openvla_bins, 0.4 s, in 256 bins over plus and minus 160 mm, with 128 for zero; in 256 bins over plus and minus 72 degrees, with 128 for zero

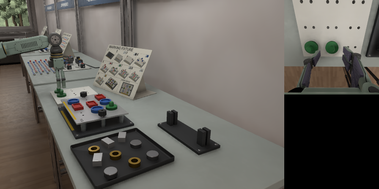R -460 -60 1336, 0 95 31, 48 27 -83, 66. Base. Camera 1305, 0 -95 -31

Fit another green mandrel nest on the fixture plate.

128 130 129 128 128 128 141 128 128 128
